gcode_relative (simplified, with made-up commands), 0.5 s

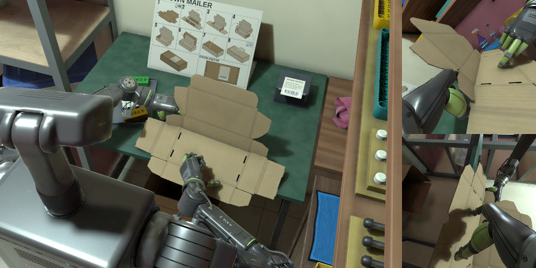R 469 -110 855, 75 -34 -56, 47 88 10, 96, tips 15 -12 123, 14 104 124, 4 107 126, -10 40 66, -22 39 60. L 607 25 882, 9 -47 -88, -17 86 -48, 51, tips 15 -14 124, 23 -80 125, 6 -79 125, -10 -40 66, -21 -39 60. Base. Camera -257 -344 1889, 63 22 -75, 35 -94 2

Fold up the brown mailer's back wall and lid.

T1 G91 G1 X-2.2 Y4.8 Z18.6 A3.2 B-3.2 C1.7 S96.0
T1 M100 (thumb) -0.1 3.0 1.0
T1 M100 (index) 5.5 -2.0 0.7
T1 M100 (middle) -0.7 -3.2 -0.3
T2 G91 G1 X-3.0 Y5.2 Z1.6 A5.2 B1.4 C0.0 S50.6
M100 (base) 0.1 0.4 0.0
